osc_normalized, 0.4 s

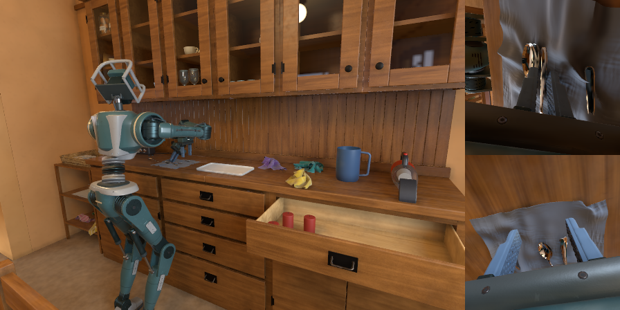R 467 -41 265, 0 0 -100, -100 -5 0, 60. L 473 118 208, -66 9 -75, 74 -11 -67, 14. Base. Camera -770 -1289 599, 80 56 -20, 57 -82 -3

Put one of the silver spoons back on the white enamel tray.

[0.053, 0.022, 0.000, 0.000, 0.001, 0.042, 0.46, 0.060, -0.009, 0.066, 0.000, 0.000, 0.000, 0.75, 0.000, 0.000, 0.000]
